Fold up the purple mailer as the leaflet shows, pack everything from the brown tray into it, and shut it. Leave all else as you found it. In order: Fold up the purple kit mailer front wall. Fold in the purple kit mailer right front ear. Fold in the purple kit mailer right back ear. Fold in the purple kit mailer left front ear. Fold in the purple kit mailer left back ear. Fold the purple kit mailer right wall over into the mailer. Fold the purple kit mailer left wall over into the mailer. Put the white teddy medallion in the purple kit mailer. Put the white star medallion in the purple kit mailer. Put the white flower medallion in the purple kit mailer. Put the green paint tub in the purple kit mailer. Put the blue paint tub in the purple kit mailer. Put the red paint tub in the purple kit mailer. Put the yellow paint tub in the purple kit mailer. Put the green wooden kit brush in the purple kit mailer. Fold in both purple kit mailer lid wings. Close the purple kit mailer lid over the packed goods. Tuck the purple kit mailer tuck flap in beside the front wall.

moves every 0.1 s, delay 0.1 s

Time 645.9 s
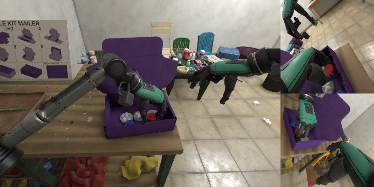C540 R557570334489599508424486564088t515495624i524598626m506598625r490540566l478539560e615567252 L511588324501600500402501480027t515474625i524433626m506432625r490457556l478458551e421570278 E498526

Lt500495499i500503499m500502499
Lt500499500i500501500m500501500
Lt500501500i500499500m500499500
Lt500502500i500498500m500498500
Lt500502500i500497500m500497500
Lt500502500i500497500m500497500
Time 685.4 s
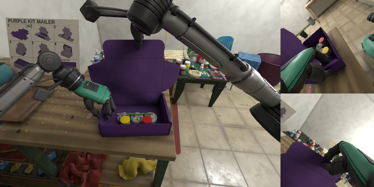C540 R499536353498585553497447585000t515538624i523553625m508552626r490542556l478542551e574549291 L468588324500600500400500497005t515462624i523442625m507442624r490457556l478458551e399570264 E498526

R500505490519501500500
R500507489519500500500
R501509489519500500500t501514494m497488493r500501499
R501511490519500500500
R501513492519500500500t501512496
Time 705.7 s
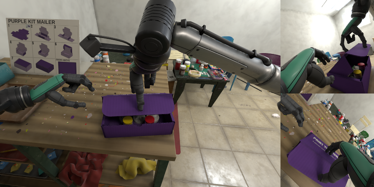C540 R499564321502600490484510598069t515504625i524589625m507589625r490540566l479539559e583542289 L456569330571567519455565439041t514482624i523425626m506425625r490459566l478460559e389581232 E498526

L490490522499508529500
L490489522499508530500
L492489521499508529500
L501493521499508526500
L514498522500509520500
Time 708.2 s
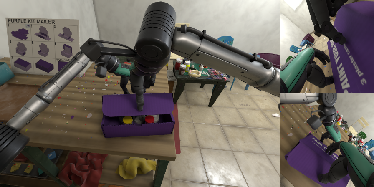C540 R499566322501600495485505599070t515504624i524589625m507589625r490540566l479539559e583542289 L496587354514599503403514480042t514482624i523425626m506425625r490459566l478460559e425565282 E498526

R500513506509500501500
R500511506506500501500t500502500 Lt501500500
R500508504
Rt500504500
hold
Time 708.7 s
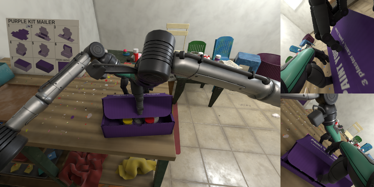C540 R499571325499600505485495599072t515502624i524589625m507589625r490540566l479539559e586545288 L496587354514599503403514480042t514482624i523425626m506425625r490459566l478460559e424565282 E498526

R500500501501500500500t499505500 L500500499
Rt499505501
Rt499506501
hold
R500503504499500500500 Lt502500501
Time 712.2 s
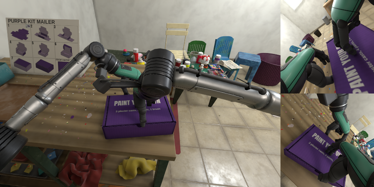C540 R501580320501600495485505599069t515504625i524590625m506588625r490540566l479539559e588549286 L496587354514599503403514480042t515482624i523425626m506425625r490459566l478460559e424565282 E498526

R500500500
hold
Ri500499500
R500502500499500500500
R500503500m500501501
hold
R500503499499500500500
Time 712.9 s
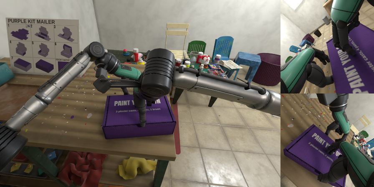C540 R501581320501600494485506599071t515504625i524590625m506590625r490540566l479539560e588549286 L496587354514599503403514480042t515482624i523425626m506425625r490459566l478460559e424565282 E498526

hold
hold
R500499500 L500497501
R500485500m500500501 L499483505
R500470500 L498468509
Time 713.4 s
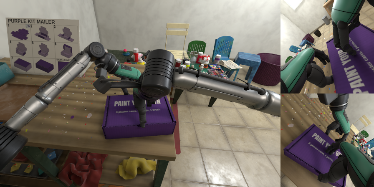C540 R501581320501600494485506599071t515504625i524589625m506591626r490540566l479539560e587549286 L496587354514599503403514480042t515482624i523425626m506425625r490459566l478460559e424565282 E498526

R505464500501499501500m500499499 L494461507500499500500
R513468502502497501500m500499499 L486465502500497500500
R527475506504494501500m500499499 L471473491500493500500
R540483509506491502500e542496475 L458480481500490500500
R549489510508489503500e552499463 L449485475500488500500
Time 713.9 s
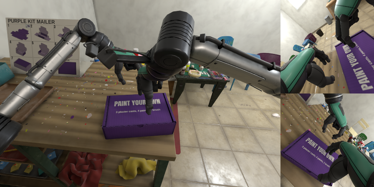C540 R507566321500600497480503598071t515504625i524589625m506590625r490540566l479539560e591544285 L489571355514599504404514475042t515482624i523425626m506425625r490459566l478460559e422558283 E498526

R552491510509489503500e552500455 L447486472499488500500
R553491511509489503500 L446487470499488500500
R554491512509489503500 L445487470499487500500
R554491512509489503500 L444488471499487500500
R550491511509489503500 L448488473499488501500e462491461
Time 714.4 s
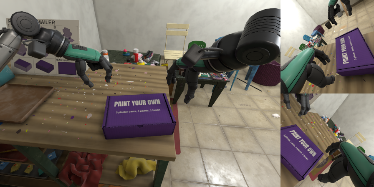C540 R530562327495599510463489592070t515504625i524589625m506589625r490540566l479539560e616544262 L465564343513599507411515457042t515482624i523425626m506425625r490459566l478460559e398561267 E498526

R532494507 L467493482499493501500e476491474
R512498502502498501500
R501501501 L498501500
L500501501499500500500
R500500500
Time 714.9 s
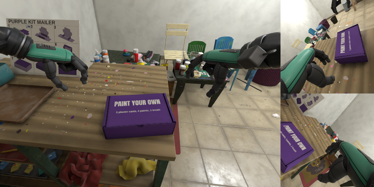C540 R546559331490598519453479586070t515504625i524589625m506589625r490540566l479539560e624541248 L448560334512599508418514445042t515482624i523425626m506425625r490459566l478460559e387559257 E498526

hold
hold
hold
hold
hold
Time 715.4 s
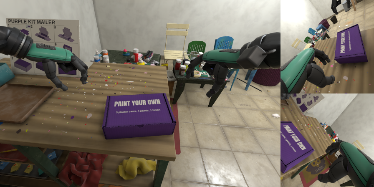C540 R546559331490598518453479586070t515504625i524589625m506589625r490540566l479539560e624541248 L448560334512599508418514445042t515482624i523425626m506425625r490459566l478460559e387559257 E498526

hold
hold
hold
hold
hold
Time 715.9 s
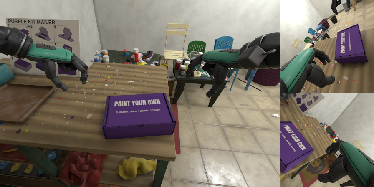C540 R546559331490598518453479586070t515504625i524589625m506589625r490540566l479539560e624541248 L448560334512599508418514445042t515482624i523425626m506425625r490459566l478460559e387559257 E498526

done
